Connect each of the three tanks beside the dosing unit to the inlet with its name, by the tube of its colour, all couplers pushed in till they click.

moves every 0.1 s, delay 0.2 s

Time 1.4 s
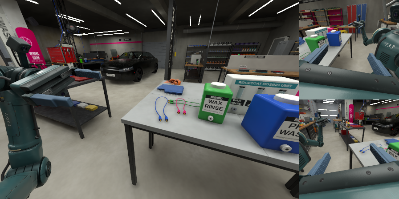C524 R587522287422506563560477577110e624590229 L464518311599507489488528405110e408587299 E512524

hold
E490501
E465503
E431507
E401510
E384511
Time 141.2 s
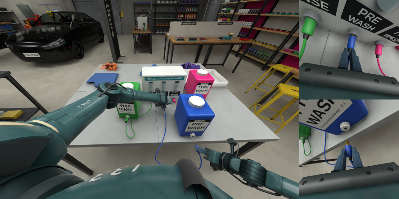C541 R566638309461568562587550500017e633565227 L529640394518578560597475505007e463563329 E518542

L502507523
L502508523
hold
L502509524
L502510524
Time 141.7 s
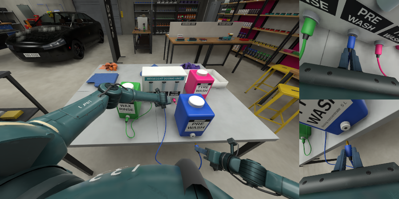C541 R566638309461568562587550500017e633565227 L529640395518578560597475504007e463563329 E518542

L501505504499500500500
hold
hold
L502505505
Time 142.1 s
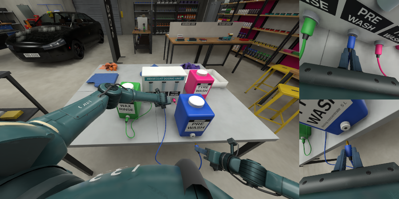C542 R565638308461568562587550500017e632565225 L528640392517579559597475505007e461562327 E518542

hold
hold
hold
L502505505
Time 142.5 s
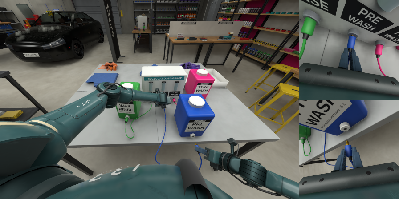C541 R565638308461568562587550500017e632565225 L529640393517579559597475505007e462562328 E518542

L502506508
L501506511
hold
L501506511
hold
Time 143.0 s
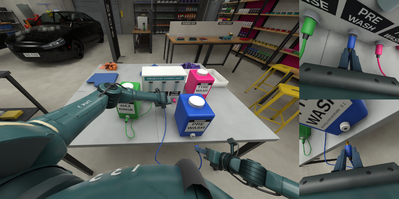C541 R565638308461568562587550500017e633565226 L529640394517579559597475505007e462563328 E518542

hold
hold
L501507515
L501507517
L501507518
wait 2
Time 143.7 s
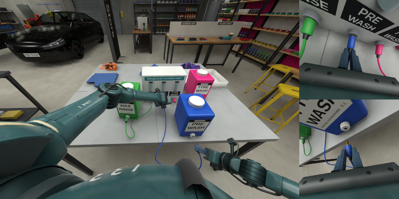C541 R566638309461568562587550500017e633565226 L529640394517579558597475505007e463563328 E518542

L501506511501501500510
L501505505502501500508
L499501503506499500500
L499495498511498499500
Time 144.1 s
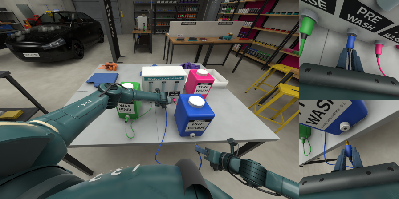C541 R565638308461568561587550500017e632565225 L529641393517579559597476505015e462563327 E518542

L500494497515497499500
L501498500516497500500
L502500501514497500500
L501499501511498500500
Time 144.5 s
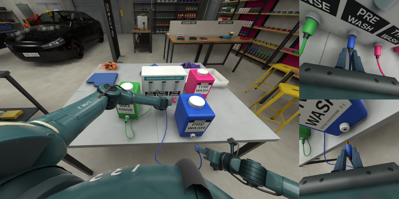C541 R565638308461568562587550500017e632565225 L528640393515567573597474504015e462565326 E518542

L501499501506499500500
hold
hold
L500499500500500500485
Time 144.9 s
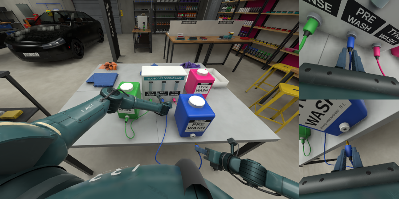C541 R565638308461568562587550500017e632565225 L529640393513560579597474504015e463567325 E518542

hold
hold
hold
L500498503
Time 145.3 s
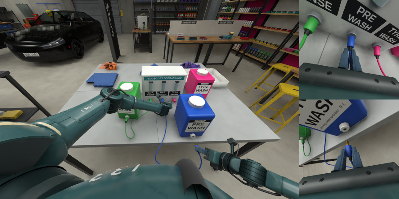C541 R565638308461568561587550500017e632565225 L529640393513560579596474504006e463567325 E518542

L500499506
L500499510
L500500515
L499500519
L498499522
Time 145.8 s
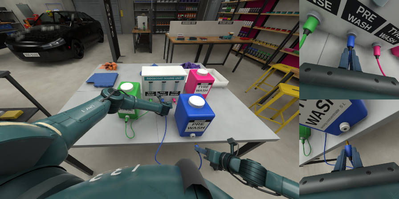C541 R565638308461568562587550500017e632565225 L529641393512560579596474505006e464568325 E518542

L498499525
hold
hold
hold
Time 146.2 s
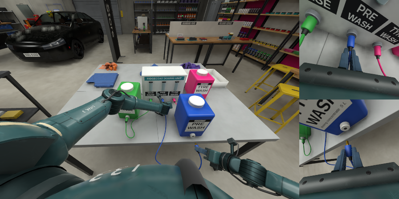C541 R565638308461568562587550500017e633565226 L529641395513561578596474504006e465569325 E518542

L499499517
L500502511502500500530
L501503507e505500499
L502503504
L501497499498501501500
